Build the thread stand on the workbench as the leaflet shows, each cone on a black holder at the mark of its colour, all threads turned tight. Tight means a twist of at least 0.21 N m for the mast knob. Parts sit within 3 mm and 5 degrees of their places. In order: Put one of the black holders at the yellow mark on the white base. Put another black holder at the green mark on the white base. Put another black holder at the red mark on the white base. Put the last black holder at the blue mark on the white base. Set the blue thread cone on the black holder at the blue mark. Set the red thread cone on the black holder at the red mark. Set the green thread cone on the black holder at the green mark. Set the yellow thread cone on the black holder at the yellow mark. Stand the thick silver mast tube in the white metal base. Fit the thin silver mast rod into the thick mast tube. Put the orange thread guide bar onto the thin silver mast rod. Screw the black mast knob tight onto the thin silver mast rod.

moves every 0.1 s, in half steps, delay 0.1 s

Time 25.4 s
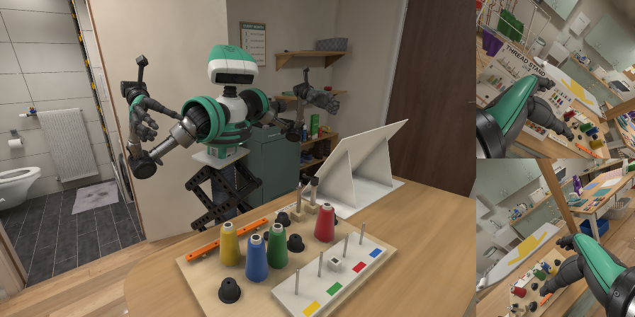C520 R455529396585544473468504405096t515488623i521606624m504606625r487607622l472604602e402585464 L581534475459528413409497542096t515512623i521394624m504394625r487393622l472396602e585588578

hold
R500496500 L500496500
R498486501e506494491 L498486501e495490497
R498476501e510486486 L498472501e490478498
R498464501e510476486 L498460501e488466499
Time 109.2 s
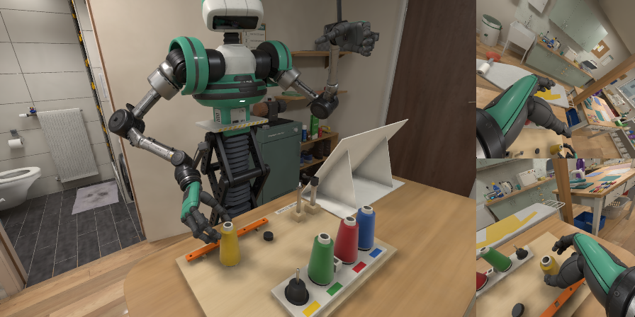C520 R488592363570565470463498407055t515512625i524582626m507582625r490540566l479539560e401544455 L568484408431528434430497572096t515512623i521394624m504394625r487393622l472396602e598540506

R511514497
R504504499
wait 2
Rt500503500i500497500m500497500
R498500499t500505500i500495500m500495500
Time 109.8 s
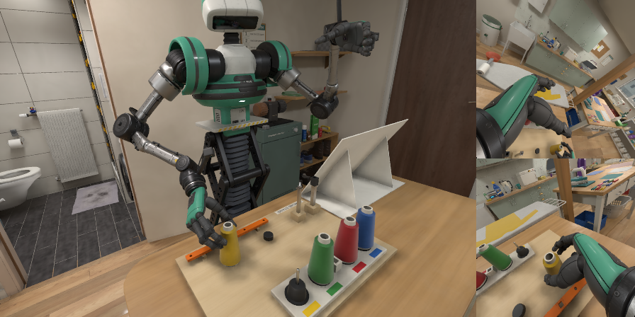C520 R490593362570565470462498407055t515512625i524582626m507582625r490540566l479539560e403546455 L568484408430528434430497572096t515512623i521394624m504394625r487393622l472396602e598540506

R498502499i500495500m500495500
R500502500t500505500i500495500m500495500
Rt500504500i500494500m500495500
R500500500500498500500t500504500i500494500m500495500
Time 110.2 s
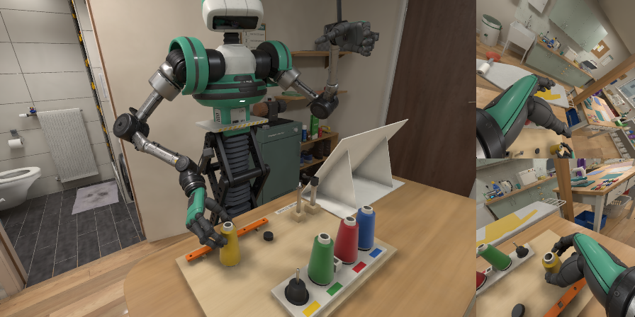C520 R490594362570565470462498407044t515517625i524576626m506576625r490540566l479539560e403546455 L568484408430528434430497572096t515512623i521394624m504394625r487393622l472396602e598540506

Rt500505500i500494500m500495500
R500500500500500500500t500500499i500494500m500495500
Rt500504499i499497499m500499499
Rt500511498i499496499m500497499r500500498l500501498
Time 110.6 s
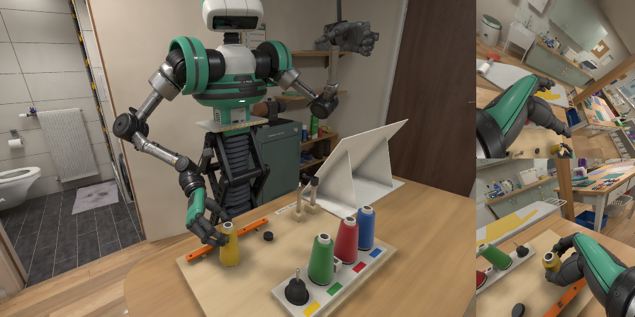C520 R490594362570565471463498407037t515518625i524570626m507571626r490540566l479539560e403546455 L568484408430528434430497572096t515512623i521394624m504394625r487393622l472396602e598540506

Rt501519497i499494498m499494498r500500497l500500497
R500498500t502519496i499492498m499492498l501500497
R500498500502502501500t501519496i499490498m500491497r500500497l501500497
Rr500500497
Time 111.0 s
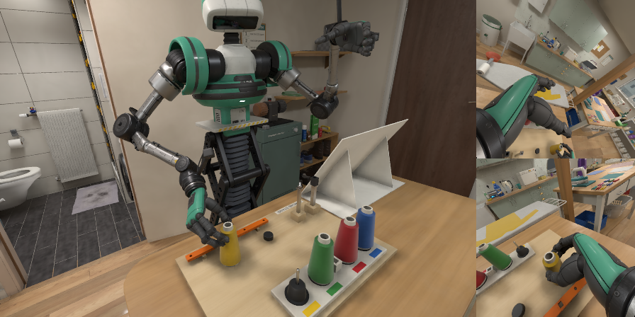C520 R490594362570565471463498407035t515520624i524570626m506571625r490540563l479539557e403546455 L568484408430528434430497572096t515512623i521394624m504394625r487393622l472396602e598540506

R500500500500500500500r500500497l500500498
Rt502518496r500500497l500500498
hold
R500496500r500501498l500501498
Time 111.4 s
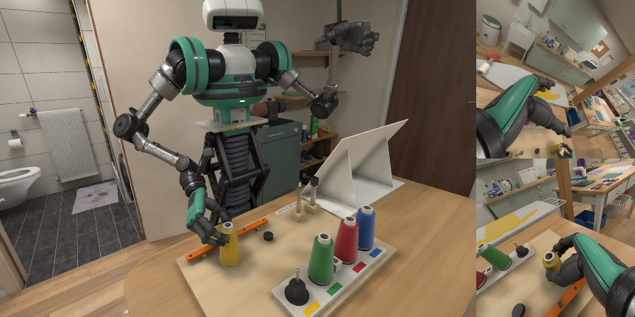C520 R490594362570565471462499407035t515520624i524570626m507571625r491540559l479539554e403546455 L568484408430528434430497572096t515512623i521394624m504394625r487393622l472396602e598540506

R502482499
R508466494
R521458485r499501499l500501499e499486467
R536456474500498500500
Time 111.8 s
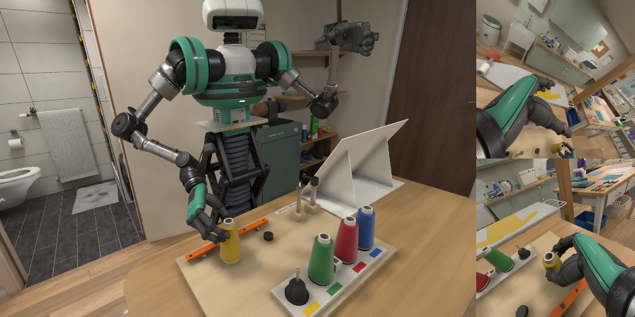C520 R492588361570565471462499407035t515520624i524570626m507571625r490541557l479541552e402544452 L568484408430528434430497572096t515512623i521394624m504394625r487393622l472396602e598540506

R554458461500496500500
R570460448500496500500r500501499l500501499
R578460442498496499500
R578458442498496499500
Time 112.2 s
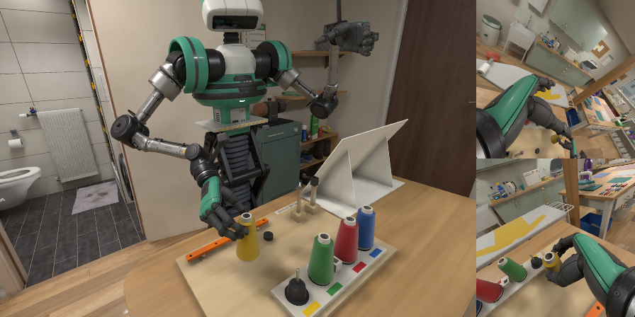C520 R505580350571565472465498407035t515520624i524570626m507571625r490542556l478542551e412546439 L568484408431528434430497572096t515512623i521394624m504394625r487393622l472396602e598540506

R578458442e570510438
R577458444498496499500
R569464452
R554472461500498500500
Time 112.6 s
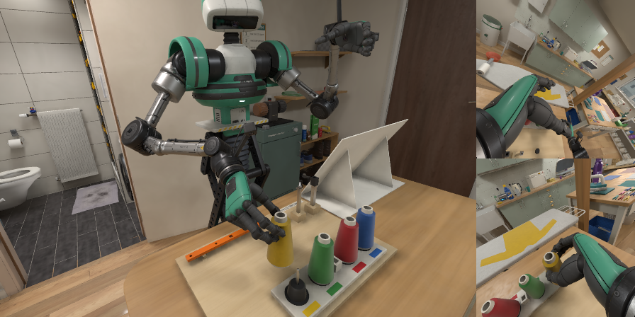C520 R520571338572564473467498406035t515520624i524570626m507571625r490542556l478542551e426548427 L568484408431528434430497572096t515512623i521394624m504394625r487393622l472396602e598540506

R536490472
R521506485
R507510496
hold
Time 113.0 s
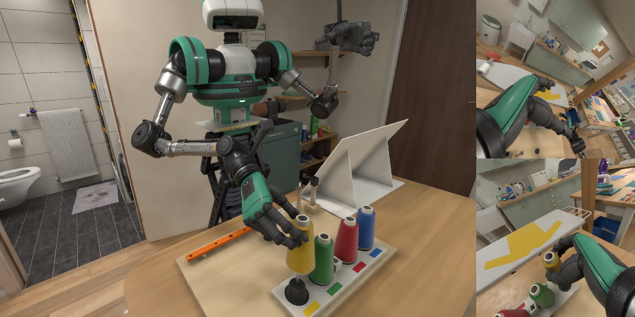C520 R526571334571565474467498406035t515520624i524570626m507571625r490542556l478542551e432549424 L569484408431528434430497572096t515512623i521394624m504394625r487393622l472396602e598540506

R500500500
hold
R500502500
R498514499498500499500
R496530499496500499500
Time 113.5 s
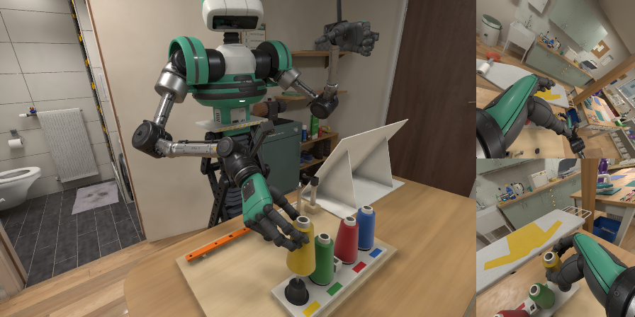C520 R526572334572565474467498406035t515520624i524570626m507571625r490542556l478542551e433549424 L568484408430528434430497572096t515512623i521394624m504394625r487393622l472396602e598540506

R496542499
R496546499
R498540499e504506507
R498534499e503504505
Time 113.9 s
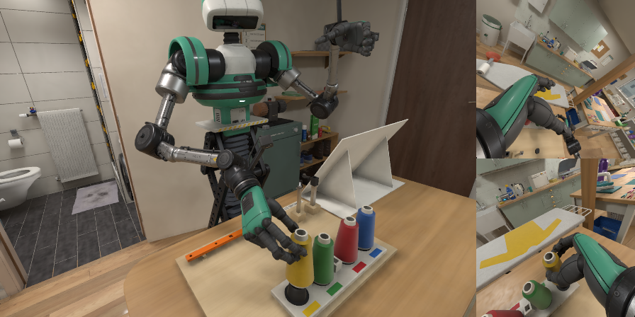C520 R525581333572564473467497406035t515520624i524570626m507571625r490542556l478542551e434552427 L568484408430528434430497572096t515512623i521394624m504394625r487393622l472396602e598540506

R498530499
R498530499
R500526500
R500522500
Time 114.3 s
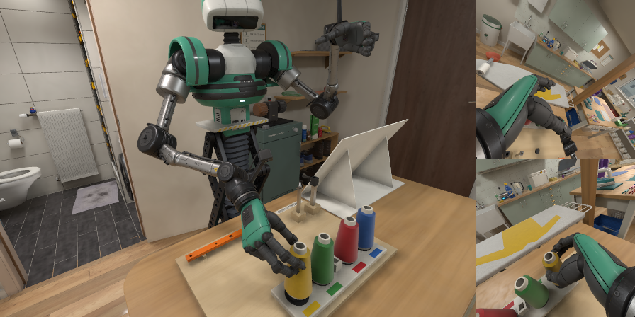C520 R525587333572564473467497406035t515520624i524570626m507571625r490542556l478542551e436553428 L568484408430528434430497572096t515512623i521394624m504394625r487393622l472396602e598540506

R500514500
hold
hold
R500500500501500498500t501514497i499492498m499494498r500501500
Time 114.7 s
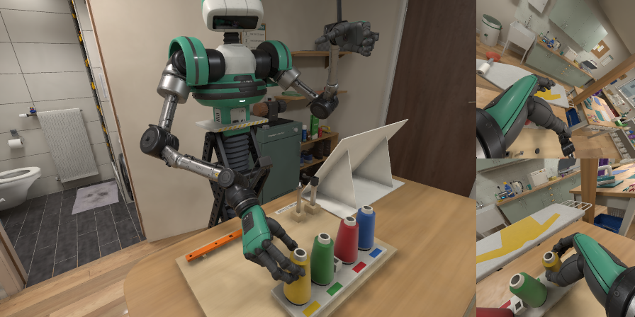C520 R525590333572564473467497406035t516520624i524570626m507570625r490542556l478542551e436553428 L568484408430528434430497572096t515512623i521394624m504394625r487393622l472396602e598540506

R500498500t500505499i500497499m500498499
Rt500499500i500501500m500501500r500499500
Rt500499500i500502500r500499500
Rt500499500i500502500m500502500
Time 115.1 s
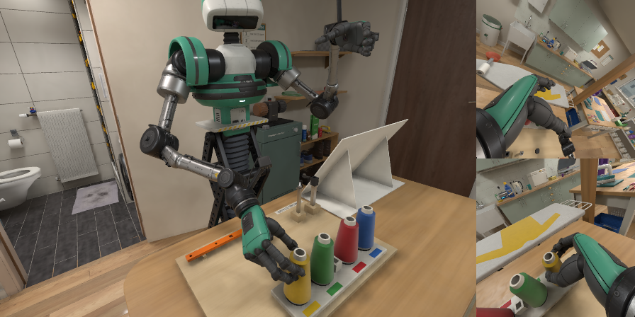C520 R525590333572563473467497406038t516518624i524571626m506572625r490542556l478542551e436553429 L568484408430528434430497572096t515512623i521394624m504394625r487393622l472396602e598540506

Rt500498500i500502500m500503500
Rt500495500i500507500m500506500r500500501l500499501
Rt500496500r500498503
Rt500499500r500499506l501498505
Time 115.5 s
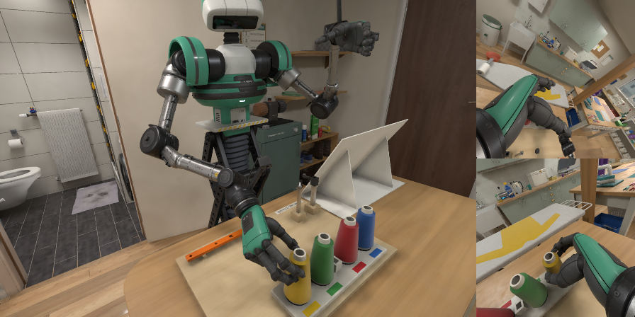C520 R525590333572563473467497406046t516515624i524576626m507576625r490542557l478541551e436553429 L568484408430528434430497572096t515512623i521394624m504394625r487393622l472396602e598540506

Ri499501500l500499503
R493492502r500500503l501499506
R486484505r500500502
R484482506r500500502l501499504
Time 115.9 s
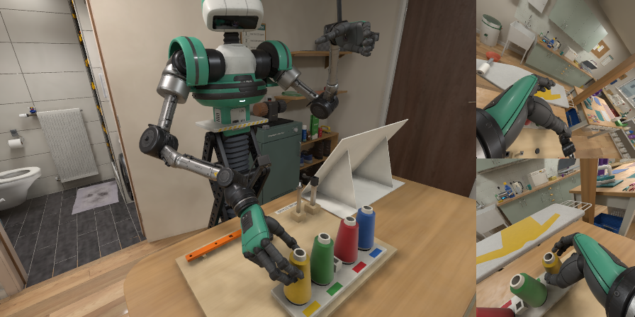C520 R524589334572563473467497406048t516515624i524578626m507578625r490540562l479540557e436553429 L568484408430528434430497572096t515512623i521394624m504394625r487393622l472396602e598540506

R486484507r500500502
R491490504r500500502l500500501
hold
hold
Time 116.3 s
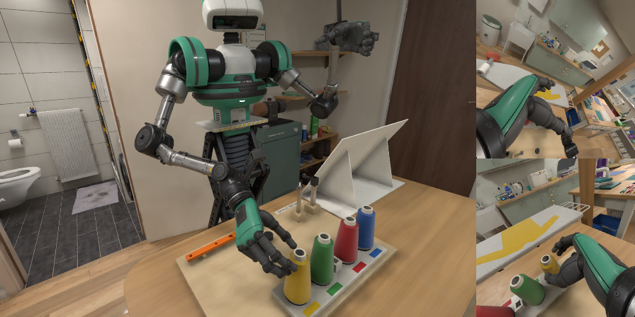C520 R522586335572563473467497406048t516515624i523578626m507578625r490540565l479539560e432552429 L568484408430528434430497572096t515512623i521394624m504394625r487393622l472396602e598540506

hold
Rr500500501
hold
Rt499497501i499504501m499496498
Rt499489501i497513501m499480488
Rt500480500i495520500m499468468
Rt500478498i494519498m500474459
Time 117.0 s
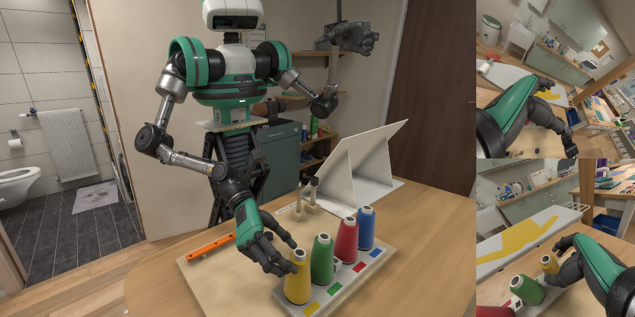C520 R522586335572563473467497406052t515510625i522584627m506570621r490540566l479539560e432552429 L568484408430528434430497572096t515512623i521394624m504394625r487393622l472396602e598540506

Rt501484498i495513497m501487469
Rt500493498m501497483
Rt500497499m501499492
Rm500500496
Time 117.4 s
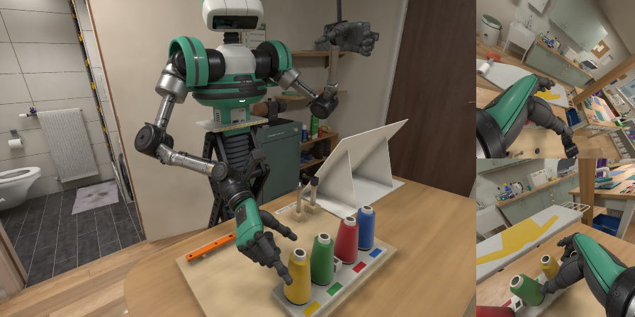C520 R522586335572563473467497406070t515489623i516605624m506543577r490540566l479539560e432552429 L568484408430528434430497572096t515512623i521394624m504394625r487393622l472396602e598540506

hold
hold
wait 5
R500480500499494504500t500505501i500499500
R501460502498488506500t500512502i500494502
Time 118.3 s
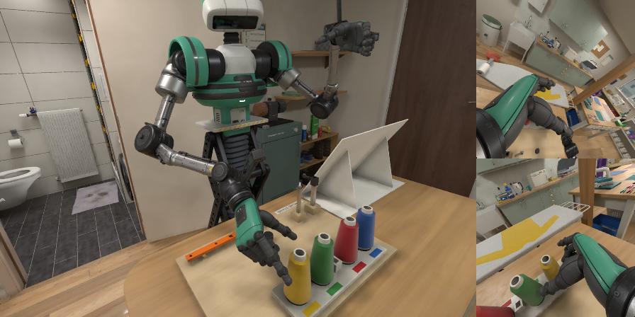C520 R522586335572564473468497405072t515488623i516605624m506543575r490540566l479539560e432552429 L568484408430528434430497572096t515512623i521394624m504394625r487393622l472396602e598540506

R508452515500484508500t500516501i500489501
R514460533499478510500t500514500i500489500
R524470556499474512500t500511500i500491499e470470480
R534482575498472514500t499512500i499491500e476476487
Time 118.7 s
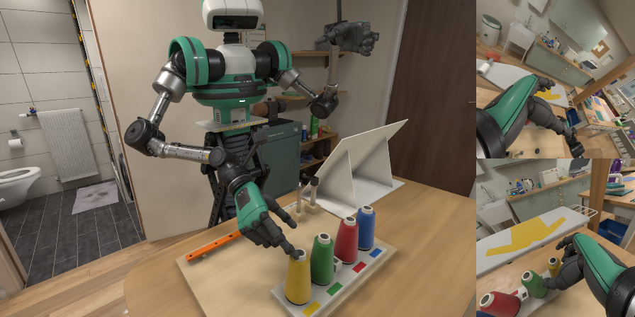C520 R525576341571569484483494402045t515507624i516590625m506543575r490540566l479539560e426545424 L568484408430528434430497572096t515512623i521394624m504394625r487393622l472396602e598540506

R540488591500470515500t499515500i499488500e484482491
R542486598500468515500t500512500i500488500e488484493
R543488601498466516500t500503500i500489500e494488490
R544488599498466516500t500501500i500495500e503490488
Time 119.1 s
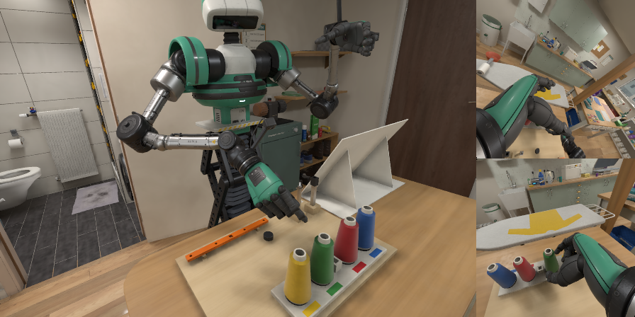C520 R534574361564577498506493400024t515520624i515576626m506543575r490540566l479539560e423542422 L568484408430528434430497572096t515512623i521394624m504394625r487393622l472396602e598540506

R544486599500466516500t500501500i500496500e510494486
R543486601500468515500t501500500i500497500e518496486
R545488601500466515500t501506499i501491499m500500498r500500498l500500499
R546486599498466516500t500502500i500497500m500500499r499500500l500500499
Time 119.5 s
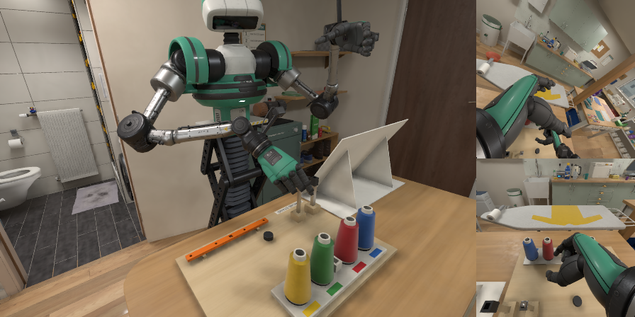C520 R542573380555583510527494404022t515521624i515572626m506543574r490540566l479539560e425542420 L568484408430528434430497572096t515512623i521394624m504394625r487393622l472396602e598540506

R544488599498466516500i500501500l500499500
R544488599500468515500m500500501r500500501l500500501
R539492587501472513500
R533500571499478510500
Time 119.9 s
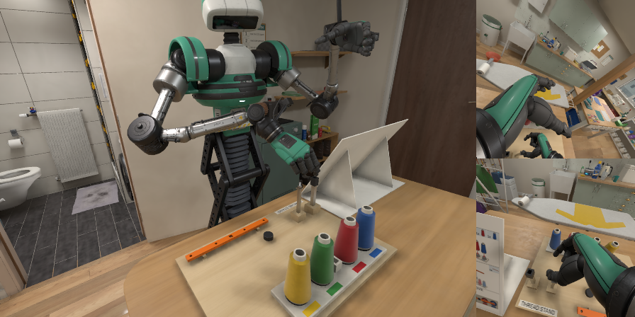C520 R552571401542588522549498413020t515522624i516571626m506543574r490540566l478539560e433543418 L568484408431528434430497572096t515512623i521394624m504394625r487393622l472396602e598540506

R524516544498486506500
R515528521
R507522504
hold
